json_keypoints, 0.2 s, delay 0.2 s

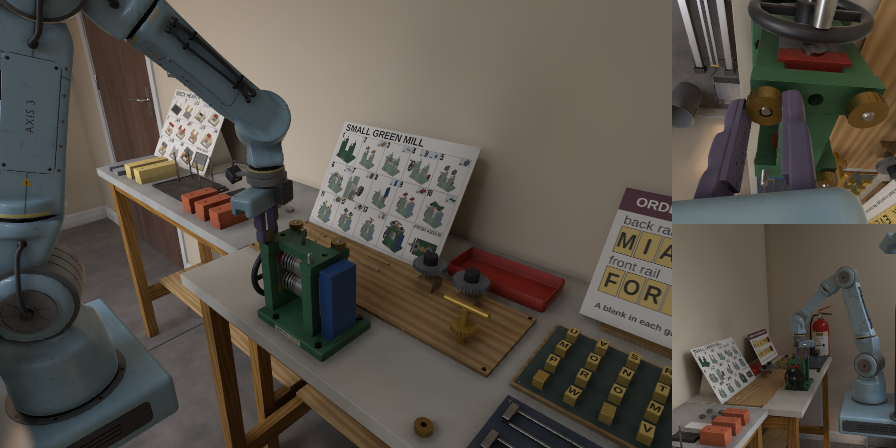R 413 -86 1032, 0 1 -100, 95 31 0, 23. Base. Camera 0 -670 1369, 64 64 -42, 71 -71 -1
{"arm": {"points": [412.3, -86.9, 1151.9, 392.0, -93.1, 1031.8, 433.1, -79.5, 1032.0]}, "base": [0.0, 0.0, 0.000]}

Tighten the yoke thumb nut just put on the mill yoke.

{"arm": {"points": [410.9, -96.4, 1151.8, 395.6, -86.4, 1031.9, 425.6, -104.2, 1031.7]}, "base": [0.1, 0.1, 0.000]}
